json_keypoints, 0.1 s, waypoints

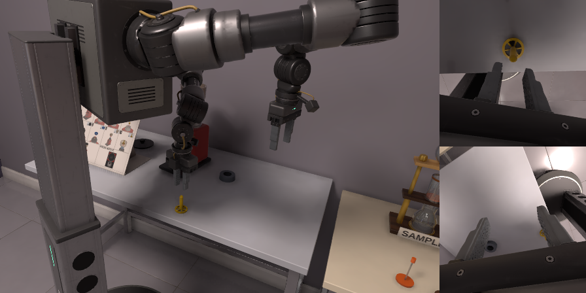R 401 -331 347, 0 0 -100, -98 -17 0, 67. L 250 -48 113, 0 0 -100, 17 -99 0, 31. Base. Camera -289 -832 703, 61 67 -42, 76 -65 6
{"right": {"points": [400.8, -330.6, 467.4, 443.8, -323.1, 347.4, 357.9, -338.2, 347.3]}, "left": {"points": [249.8, -47.8, 232.8, 253.8, -72.6, 112.8, 245.2, -22.6, 112.9]}, "base": [0.0, 0.0, 0.000]}

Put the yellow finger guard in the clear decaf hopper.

{"right": {"points": [401.6, -330.7, 468.1, 444.7, -323.2, 348.2, 358.8, -338.3, 348.1]}, "left": {"points": [250.7, -46.3, 233.7, 254.7, -71.4, 113.7, 246.0, -20.9, 113.7]}, "base": [0.1, 0.0, 0.000]}
